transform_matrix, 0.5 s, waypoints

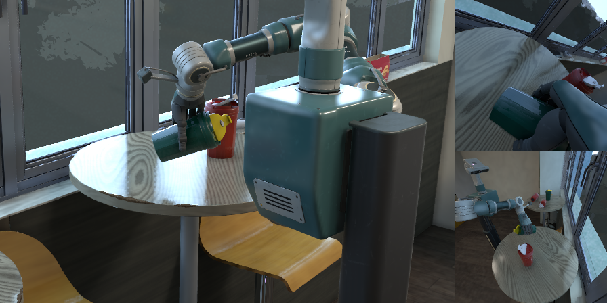R 536 -117 1152, -4 1 -100, 81 -58 -4, 68, tips 17 3 125, 21 87 126, 4 84 125, -12 81 122, -28 95 107. Camera -730 986 1655, 68 -67 -30, -70 -72 3
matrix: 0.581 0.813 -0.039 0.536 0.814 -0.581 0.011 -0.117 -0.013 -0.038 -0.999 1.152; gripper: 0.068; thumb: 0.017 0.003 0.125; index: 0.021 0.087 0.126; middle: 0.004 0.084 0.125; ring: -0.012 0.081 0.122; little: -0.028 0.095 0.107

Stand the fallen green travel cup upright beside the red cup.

matrix: 0.448 0.884 -0.136 0.597 0.843 -0.468 -0.267 -0.129 -0.299 0.004 -0.954 1.188; gripper: 0.053; thumb: 0.011 0.032 0.123; index: 0.021 0.071 0.125; middle: 0.004 0.075 0.124; ring: -0.013 0.077 0.121; little: -0.027 0.098 0.106
